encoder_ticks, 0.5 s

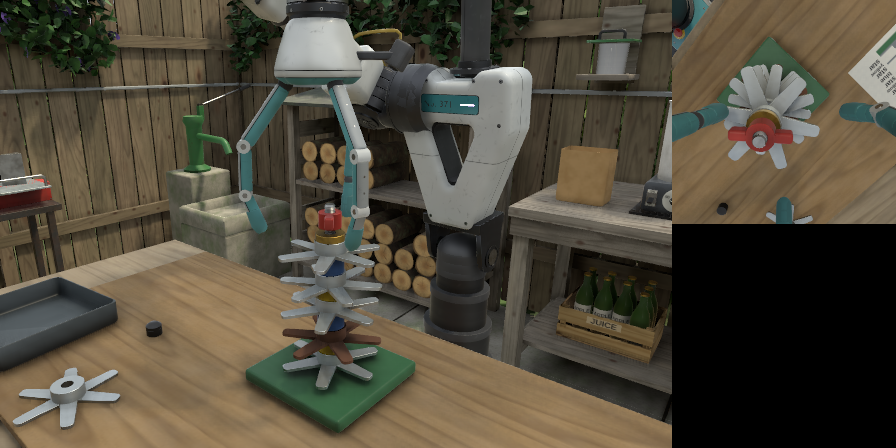R joints 131 4 -102 91 125 -82 63, 522 131 218, 1 0 -100, 96 29 0, 112, tips 0 -63 199, 54 31 200, -54 31 199. Torso joints 291. Base. Camera 873 512 376, -67 -68 -29, -71 70 -1
3536,2099,886,3081,3476,1110,2769,112,0,-63,199,54,31,200,-54,31,199,291,0,0,2048

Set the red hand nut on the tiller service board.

3559,2117,884,3134,3492,1127,2810,68,0,-38,199,35,20,200,-34,19,199,291,0,0,2048
